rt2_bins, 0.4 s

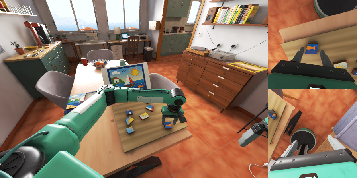R 425 -287 252, 0 0 -100, 0 -100 0, 110. L 565 -10 54, 0 0 -100, -36 93 0, 59. Base. Camera 135 35 578, 74 34 -58, 41 -91 0

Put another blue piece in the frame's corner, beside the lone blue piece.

0 128 128 128 128 128 128 0 128 128 123 128 128 128 118 128 128 128
